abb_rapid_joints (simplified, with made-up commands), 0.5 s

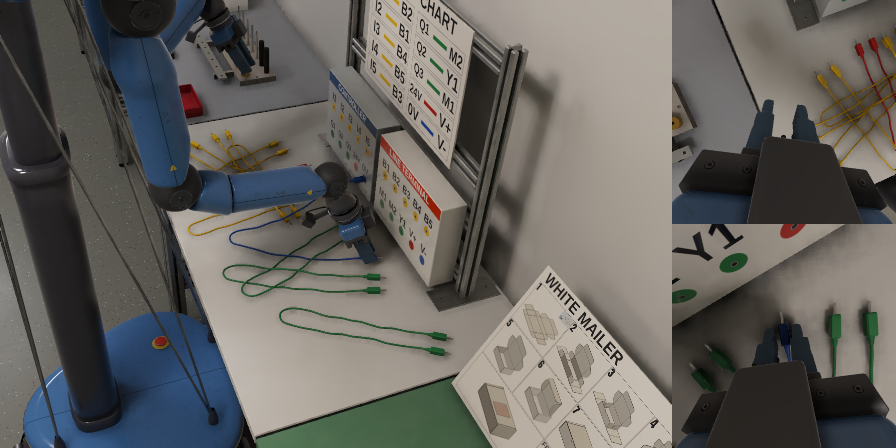R joints 0 -2 87 -8 -61 21, 508 -241 21, 40 -12 -91, -31 -95 0, 20. L joints 40 -3 114 29 -100 -64, 425 367 176, 43 -26 -87, -52 -85 0, 26. Torso joints 789. Base. Camera -98 -1372 1182, 32 69 -65, 92 -38 5
T_ROB_R: MoveAbsJ [-0.4,-1.8,86.5,-8.3,-61.3,20.8], v10, fine, tool0;
T_ROB_R: g_MoveTo 19.7;
T_ROB_L: MoveAbsJ [40.1,-3.2,114.4,28.8,-99.6,-63.5], v10, fine, tool0;
T_ROB_L: g_MoveTo 26.4;
Set_torso [789.2];
Set_base [0.0,0.0,0.0];

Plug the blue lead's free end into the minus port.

T_ROB_R: MoveAbsJ [-0.4,-1.8,86.1,-8.4,-60.8,20.9], v10, fine, tool0;
T_ROB_R: g_MoveTo 0.0;
Set_base [0.2,0.0,0.0];
